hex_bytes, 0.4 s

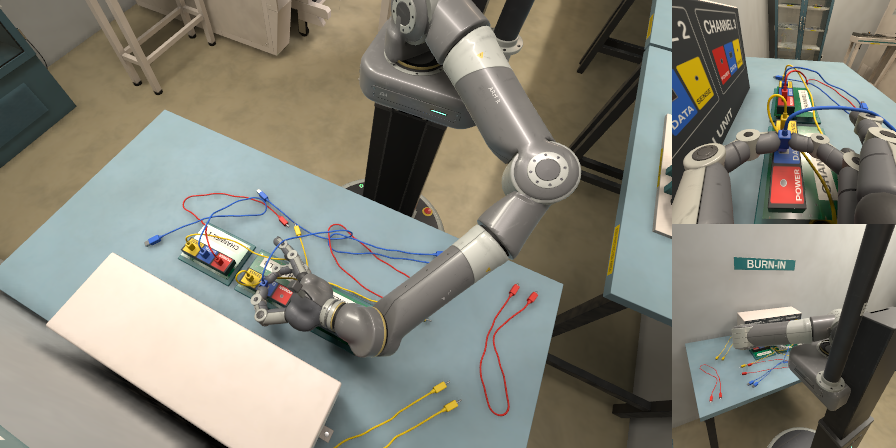R -151 770 274, -83 34 45, 48 -1 88, 9, tips 0 -17 157, 30 94 177, 0 15 160, -30 94 176. Base. Camera 839, 1 87 49, 100 -1 0

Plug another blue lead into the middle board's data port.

80E7E9824800800800FFF800800800800800800800800800800800800800800800
